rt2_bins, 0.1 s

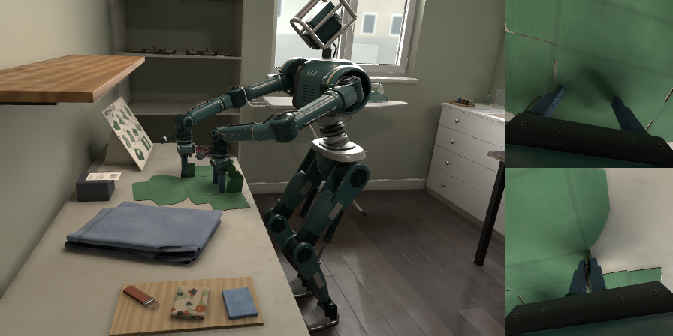R 605 -81 38, 0 2 -100, -1 -100 -2, 9. L 491 58 15, 1 0 -100, 0 -100 0, 89. Base. Camera 855 1468 600, -32 -89 -33, -95 32 4

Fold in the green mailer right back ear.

0 128 128 127 126 129 128 254 128 128 128 128 128 128 48 128 128 128
